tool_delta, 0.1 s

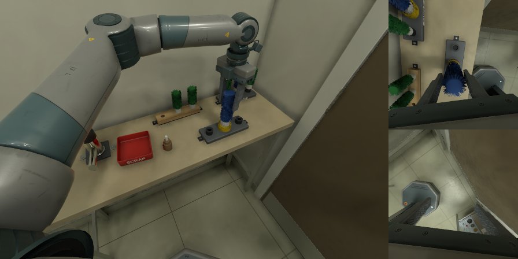R 529 310 69, 0 100 0, 97 0 -26, 128. L 134 406 524, 0 100 0, 64 0 -77, 60. Base. Head 15 47. Camera 561, 0 73 69, 100 0 0

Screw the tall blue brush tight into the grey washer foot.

R500500500500500500500 L500502500500500476500 B500500500
